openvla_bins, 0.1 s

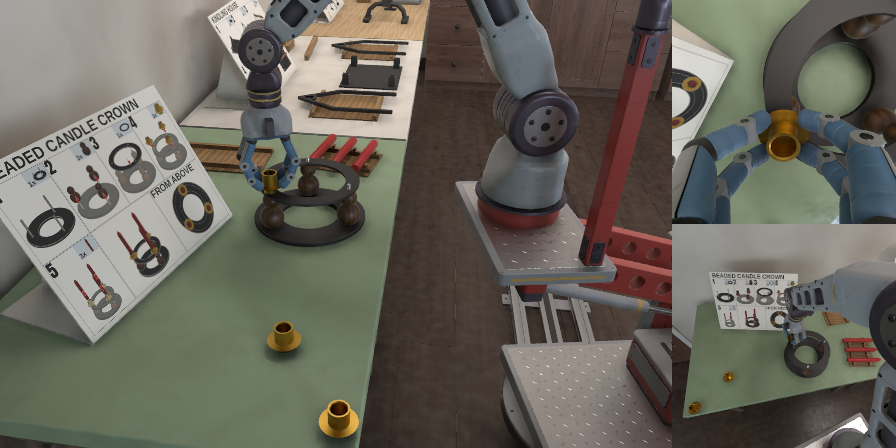R -127 -88 1164, 0 86 51, 97 -12 20, 23, tips 19 -19 146, 18 20 146, -18 21 146, -18 -22 146. Base. Camera 644, 0 -86 -52

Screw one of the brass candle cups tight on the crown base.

128 128 128 128 117 120 69 128 123 129 128 134 129 128 134 129 128 122 129 128 128 128
